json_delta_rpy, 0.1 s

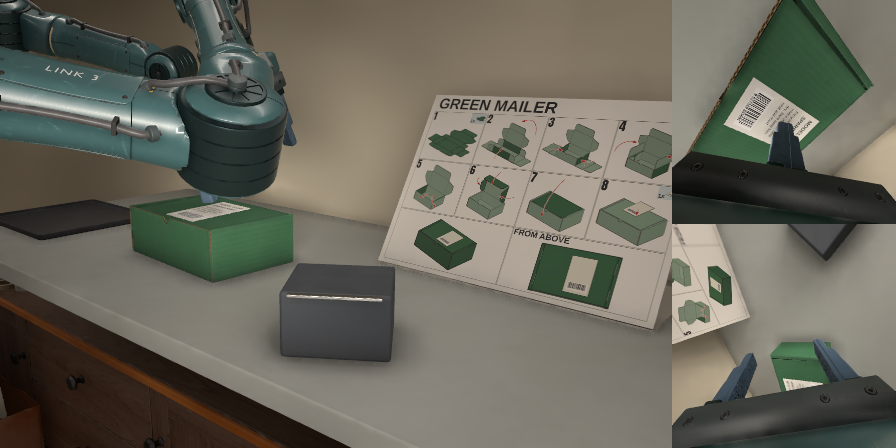R 502 -206 1056, 42 1 -91, -91 1 -42, 80. L 550 -2 965, 25 -3 -97, 89 40 22, 0. Base. Camera -48 -865 1159, 70 67 -23, 69 -72 0

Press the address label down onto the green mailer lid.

{"left": {"position": {"x": -1.6, "y": -0.1, "z": -5.5}}}
